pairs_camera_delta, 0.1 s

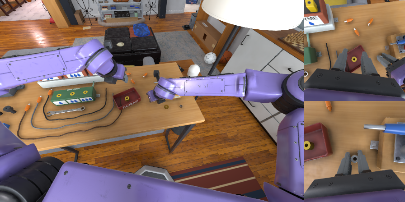R 6 -20 621, -24 14 96, 90 -35 27, 21. L -144 -104 522, 7 9 99, 98 15 -8, 40. Base. Head 10 54. Camera 515, 2 -57 -82

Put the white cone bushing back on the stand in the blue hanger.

R: position x=+0 y=-1 z=-1 rotation rx=-0.1 ry=+0.0 rz=+0.0 grip=-21 | L: position x=+0 y=+0 z=+0 | base forward=+0 left=+0 turn_left=+0.0
